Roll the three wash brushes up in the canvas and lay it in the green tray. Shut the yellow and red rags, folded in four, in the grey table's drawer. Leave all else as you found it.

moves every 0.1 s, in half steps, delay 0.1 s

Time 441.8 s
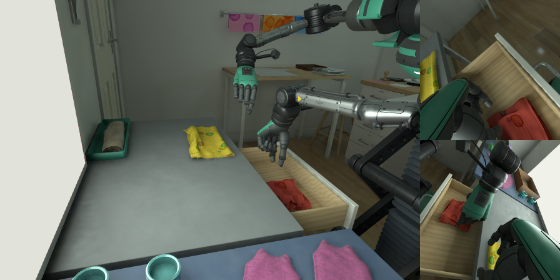C523 R535560460501600500496500400026t515518624i515575625m506544574r490540566l478539559e603487521 L554588424505597478524477406025t515481624i515426626m507457574r490460566l478461560e594526336

L502468454507496501500
L502468454507496501500
L502468454507496501500
L505468455508496503500
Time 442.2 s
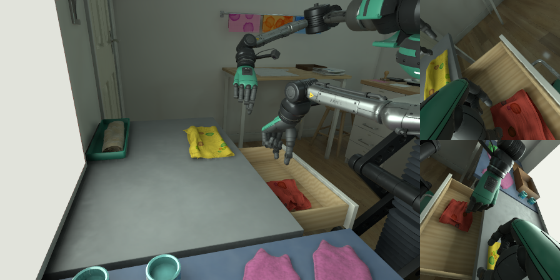C523 R535560460501600500496500400026t515518624i515575625m506544574r490540566l478539559e603487521 L554582414504599484527484405026t514481624i515425626m507457574r490460566l478461560e597526324

L505468455508496503500
L504470454507496501500
L502470454507496501500
L502468454509498500500
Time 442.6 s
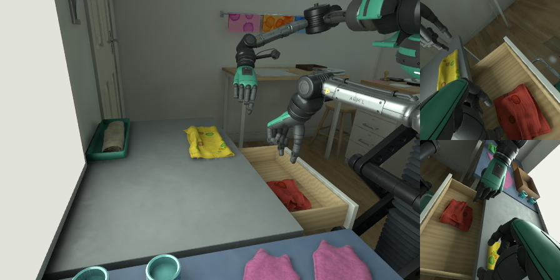C523 R535560460501600500496500400026t515518624i515575625m506544574r490540566l478539559e603487521 L555575405502599490530490405026t514481624i515425626m507457574r490460566l478461560e602524313

L503468456510498502500
L503468456508496503500e524484453
L503470456507496501500
L502470459507496501500
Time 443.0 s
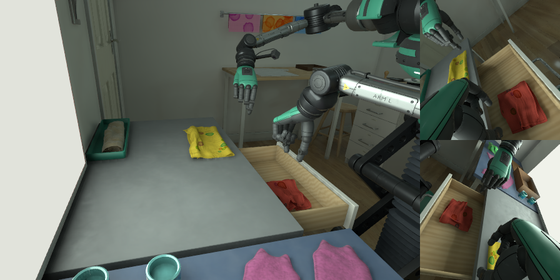C523 R535560460501600500496500400026t515518624i515575625m506544574r490540566l478539559e603487521 L555568396501600496532496405026t515481624i515425626m507457574r490460566l478461560e607522303

L503480470
L501486479503498501500
hold
hold
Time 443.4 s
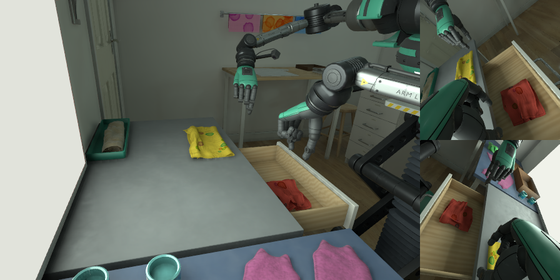C523 R535560460501600500496500400026t515518624i515575625m506544574r490540566l478539559e603487521 L555564390500600500534500406026t515481624i515425626m507457574r490460566l478461560e610520299

hold
R494502501501498502500t500497500i500503500
R485504501499496503500
R471510501500492504500
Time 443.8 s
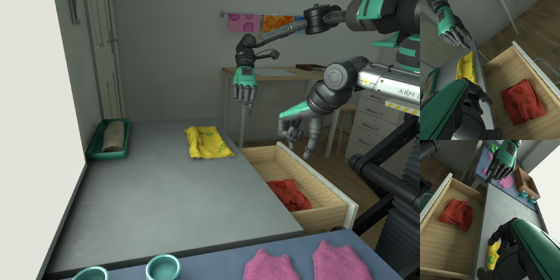C523 R533560460500600500498500400029t515517624i515577625m506544574r490540566l478539559e602488521 L556564390500600500534500406026t515481624i515425626m507457574r490460566l478461560e610520299

R460514504500490504500
R453518505499488507500
R451518504499488507500
R451518504499488507500
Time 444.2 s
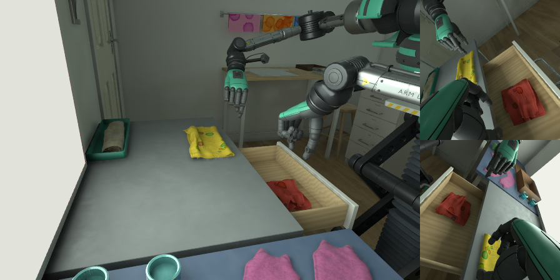C523 R524564461496600499506499400030t515516624i515578625m506544574r490540566l478539559e595495517 L555564390500600500534500406026t515481624i515425626m507457574r490460566l478461560e610520299

R451518504499488507500
R451518504502488508500
R449518505502488508500
R449516505499488507500
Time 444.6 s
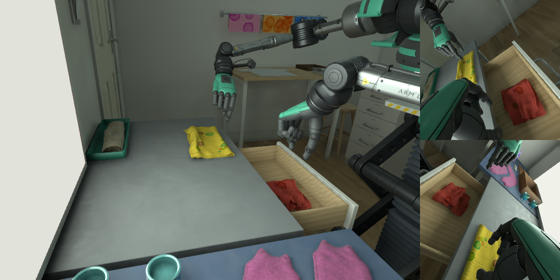C523 R513568462491600498515500401030t515516624i515578625m506544574r490540566l478539559e588502511 L555564390500600500534500406026t515481624i515425626m507457574r490460566l478461560e610520299

R452518506499488507500
R455522504501490506500
R462528503501492506500
R471534501500494504500
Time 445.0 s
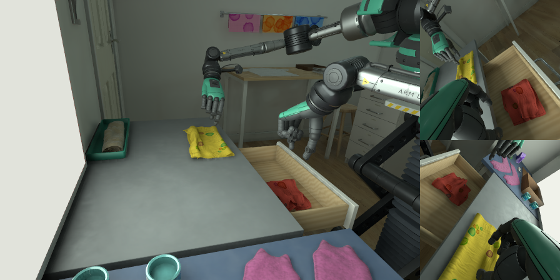C523 R504573463487599497522500402030t515516624i515578625m506544574r490540566l478539559e580507503 L555564390500600500534500406026t515481624i515425626m507457574r490460566l478461560e610520299

R482538500
R490532498
R495522498
R498510501
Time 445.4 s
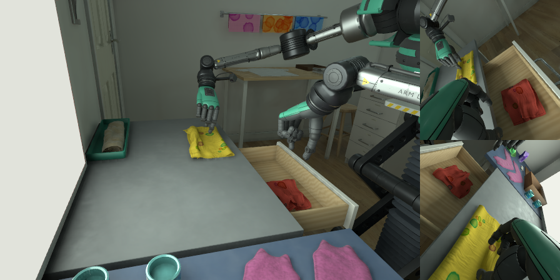C523 R501579463487599496523500403030t515516624i515578625m506544574r490540566l478539559e577510499 L555564390500600500534500406026t515481624i515425626m507457574r490460566l478461560e610520299

hold
R500500500
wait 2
R499502498
R500506496
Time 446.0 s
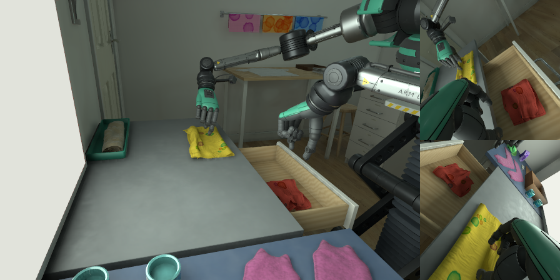C523 R501580463486599497523500403030t515516624i515578625m506544574r490540566l478539559e577510498 L555564390500600500534500406026t515481624i515425626m507457574r490460566l478461560e610520299

R499512494
R500518491
R500522491500502500500
R499522494
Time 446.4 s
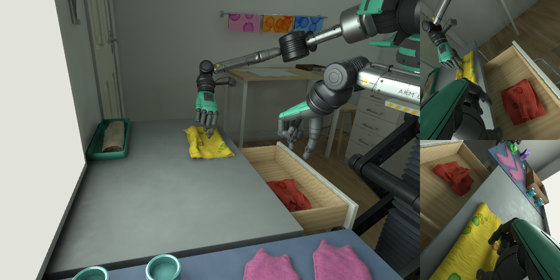C523 R500584461486599497523500403030t515516624i515578625m506544574r490540566l478539559e576512496 L555564390500600500534500406026t515481624i515425626m507457574r490460566l478461560e610520299

R499516498
R500510500
hold
hold
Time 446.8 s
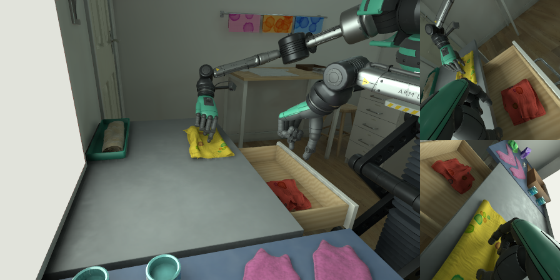C523 R500586461486599497523500403030t515516624i515578625m506544574r490540566l478539559e576513495 L555564390500600500534500406026t515481624i515425626m507457574r490460566l478461560e610520299

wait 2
R500500500
R500504500
R499508498
R499508498
R498508501
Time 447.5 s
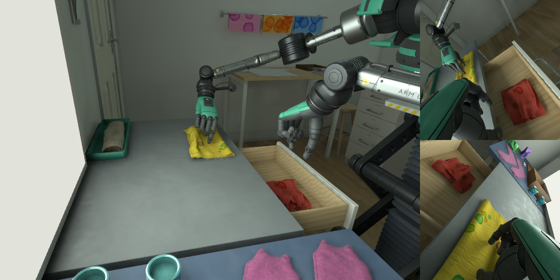C523 R500587460486599497523500403030t515516624i515578625m506544574r490540566l478539559e576514495 L555564390500600500534500406026t515481624i515425626m507457574r490460566l478461560e610520299

R498508501
R500510500
hold
Rt500500501
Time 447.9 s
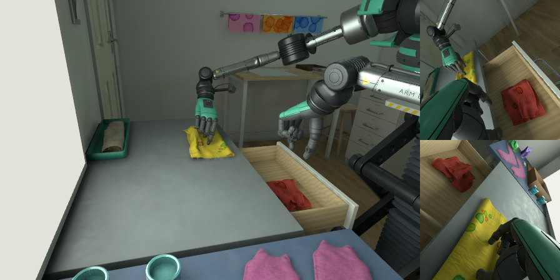C523 R500588460486599496522500403031t515515624i515578625m506544574r490540566l478539559e575514494 L556564390500600500534500406026t515481624i515425626m507457574r490460566l478461560e610520299

Ri499500500
Rt500500501
hold
hold
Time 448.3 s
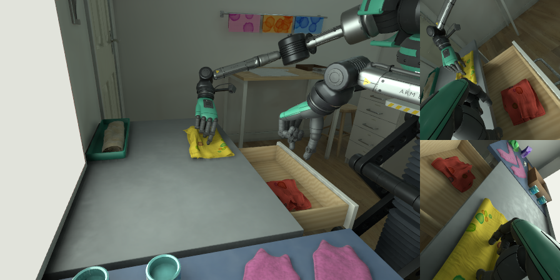C523 R500588460486599497522500403030t515516625i514578625m506544574r490540566l478539559e575514494 L556564390500600500534500406026t515481624i515425626m507457574r490460566l478461560e610520299

Rt500499500
R499510503502500499500i500500501
hold
Ri501500501
R500510500
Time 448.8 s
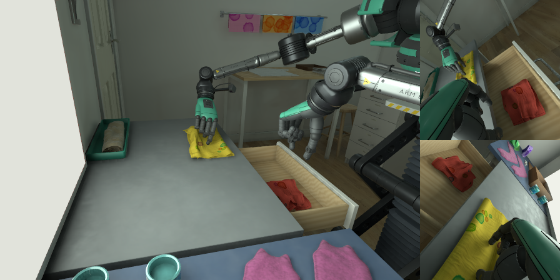C523 R500588460486599497522501403031t515515625i514578626m506544574r490540566l478539559e575514494 L556564390500600500534500406026t515481624i515425626m507457574r490460566l478461560e610520299

hold
R501510502
Ri500501500
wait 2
Ri500502500
hold
Rt500505500i500496500
Rt501511499i501489499m500500499r500500499l500500499
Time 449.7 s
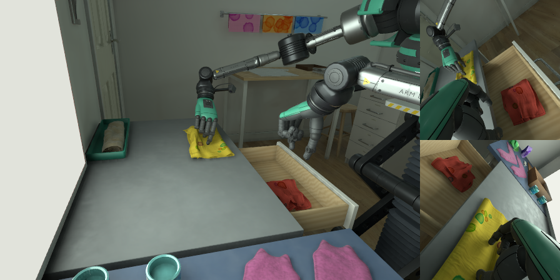C523 R500588460486599497522500403031t515515625i515578626m506544574r490540566l478539559e575514494 L556564390500600500534500406026t515481624i515425626m507457574r490460566l478461560e610520299

R501512502t502521496i503478496m500500497r500500497l500500497
Rt503529492i504470491l501500497
R502510504t503526492i504474491m500500497r500500497
R501506502t501514496i501488496m500500497r500500497l501501498
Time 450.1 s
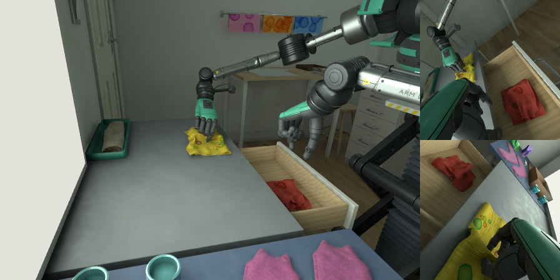C523 R500589460486599498522501403000t516538620i518554620m507544570r490540563l479540556e575514494 L555564390500600500534500406026t515481624i515425626m507457574r490460566l478461560e610520299

R500506500t500504500i500497500m500500497l501501498
R500508500t500500502i499501502m500500497r500500497l500500498
Rt500498502i500502502m500500497r500500497l500500498
R500510500t500497502i499502502m500500497l500500498
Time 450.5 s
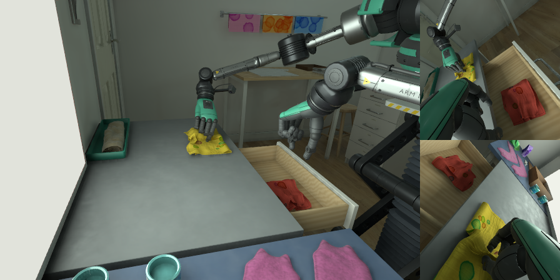C523 R500589460486599498522501402000t516538621i517556622m507544567r490540560l479540554e575514494 L556564390500600500534500406026t515481624i515425626m507457574r490460566l478461560e610520299

Rt500496501i499502501m500500499
Rt500494502i499506502m500500502r500500502l500500502
R501512502t499491502i498510502m500500505r500499504l500499506
Rt499490503i498511503m500500504r500499504
Rt499489503i498511503
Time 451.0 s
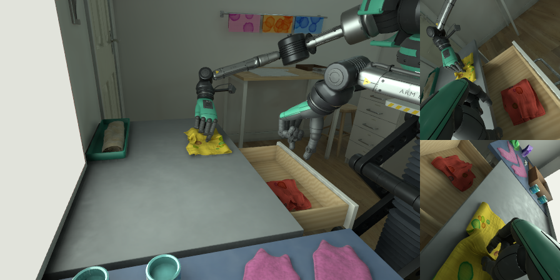C523 R500588460486599498522501402001t515535622i516559623m507544569r490540562l479539557e575514494 L556564390500600500534500406026t515481624i515425626m507457574r490460566l478461560e610520299

R501512502t500490502i499511502m499500502r500500502l500500502
R501512502t500490502i499511502r500500502
Ri499510501m500500502
R504512503t501493501i499509502m500500502r500501501
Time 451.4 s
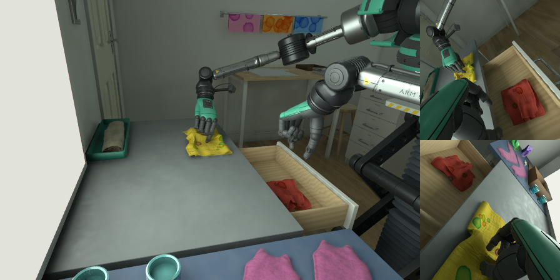C523 R499588460486599497522501402012t514527624i515565625m506544572r490539564l478539559e575514494 L556564390500600500534500406026t515481624i515425626m507457574r490460566l478461560e610520299

Rm500500502r500501501
Rt502495500i499506501m500500502
Rt502498500
hold
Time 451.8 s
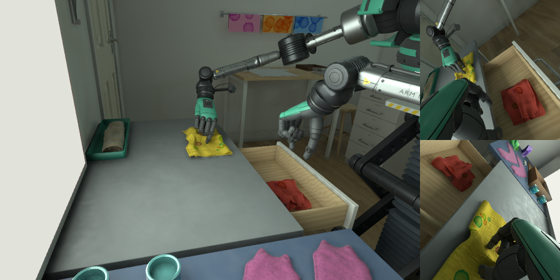C523 R500588460486599497522501402018t514523625i515568625m506543574r491540565l478539560e575514494 L556564390500600500534500406026t515481624i515425626m507457574r490460566l478461560e610520299

Rt502506499i501496499
Rt502514497i502488497m500500498r500500498l501500498
R503510501t502522494i503480494m500500497r500500497
Rt502522493i503479493m500500497l501500497
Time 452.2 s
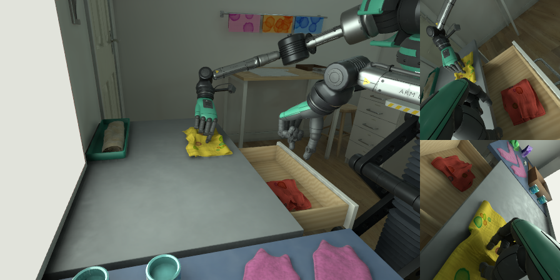C523 R500588460486599498522501403002t515534622i516558623m507544572r491540564l479539558e575514494 L556564390500600500534500406026t515481624i515425626m507457574r490460566l478461560e610520299

Rt502515495m500500497r500500497
Rt502511497i502490497m500500497r500500497l500500497
Rt502511497m500500497
Rt502513496i502488496m500500497r499500497l500500498
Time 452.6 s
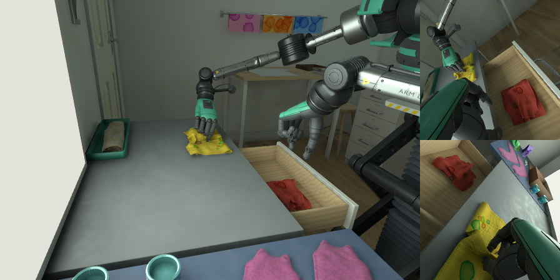C523 R500589460486599498522501403000t515538621i517554622m507544569r491540561l479539555e575514494 L556564390500600500534500406026t515481624i515425626m507457574r490460566l478461560e610520299

Rt502514495i502487495m500500497l500501498
Rt502515495m500500497r500501497l500501498
R502504499i502486495m500500497r500501498l500501498
R502500499i502486494m500500497l500501498
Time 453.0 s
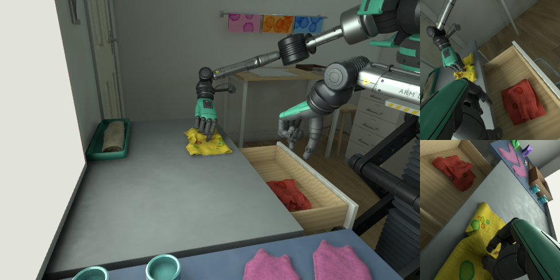C523 R500588460486599498522501403000t515538622i517554623m507544565r490541557l478541552e575514494 L556564390500600500534500406026t515481624i515425626m507457574r490460566l478461560e610520299

R501492502499500498500t502516494i502485494m500501498r500501499
R501484502500500496500t502517494i503485494
R500474500500500496500t501514495i502488495m500501499r500501499l500501499
R500470500500500496500t501507498i501493498r499501499
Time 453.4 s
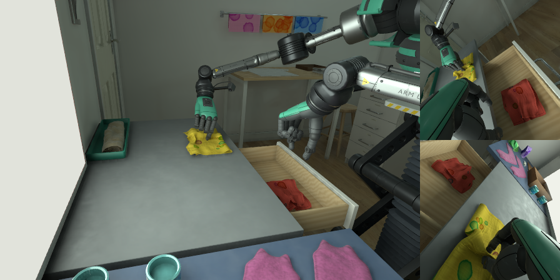C523 R500585460488599498522500403000t516538623i518554624m507545563r490542557l478541551e575513494 L555564390500600500534500406026t515481624i515425626m507457574r490460566l478461560e610520299

R500468500500500496500t500505499i500495499
R500470500500500496500r499501499
R502472499500500496500t501507498i501494498
R502470499500500496500t501508498r500501500
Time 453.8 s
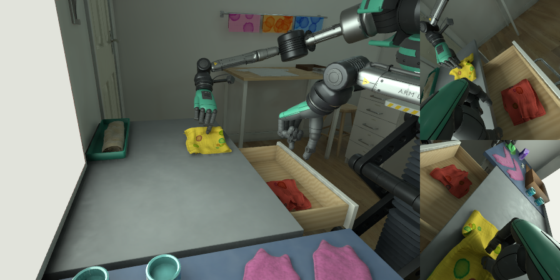C523 R500578460492600498522500403000t515537623i517554624m507545563r489543556l478542551e575510495 L555564390500600500534500406026t515481624i515425626m507457574r490460566l478461560e610520299

R502470499
R503470501501500497500
R503470501501500497500
R502470499501500497500i501493498
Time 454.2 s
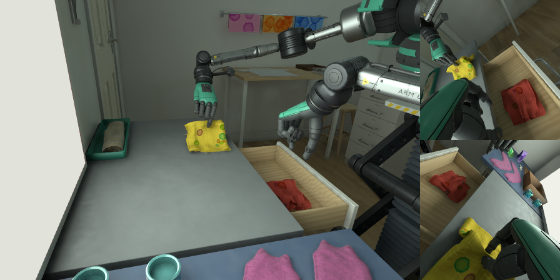C523 R500573460493600498522500403000t515538624i517555624m507545563r490543556l478542551e575508497 L555564390500600500534500406026t515481624i515425626m507457574r490460566l478461560e610520299

R503470501501500497500
R504470500500500496500
R504470500
R502470499501500497500
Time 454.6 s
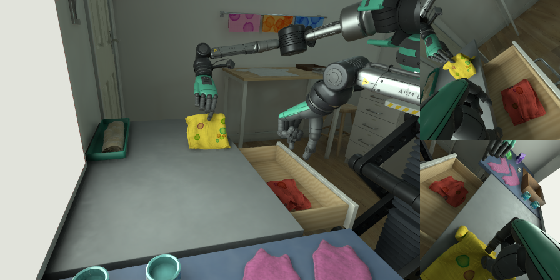C523 R501567461496600499522500403000t515538624i517554625m507545563r490543556l478542551e575506498 L555564390500600500534500406026t515481624i515425626m507457574r490460566l478461560e610520299

R502470499t501508497
R504470498501498497500
R504470500
R503470501501500497500
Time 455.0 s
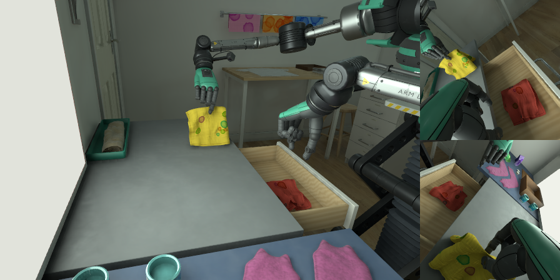C523 R502560460497600499523500403000t515538623i517554625m507545563r490543556l478542551e575504499 L555564390500600500534500406026t515481624i515425626m507457574r490460566l478461560e610520299

R503470501500500496500
R502470499
R502470499501500497500
R504472500501500497500
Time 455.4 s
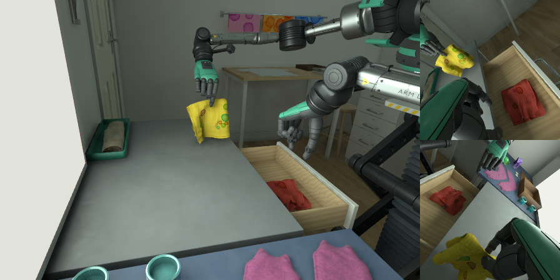C523 R502554461499600500523500403000t515538623i517554625m507545563r490543556l478542551e574502499 L555564390500600500534500406026t515481624i515425626m507457574r490460566l478461560e610520299

R504478500
R502484499
R500490500
hold
